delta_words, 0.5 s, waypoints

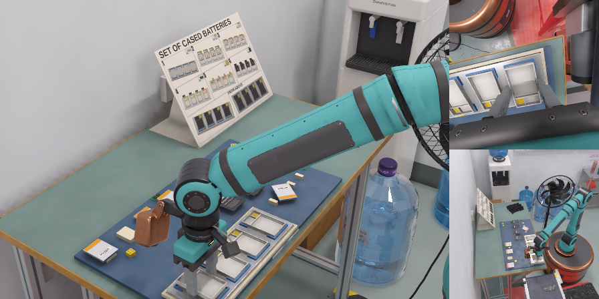R -43 810 814, 0 100 0, -57 0 -82, 53. Camera 863, 0 53 85, 100 0 0

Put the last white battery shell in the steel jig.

R down 2 away 2 close 3
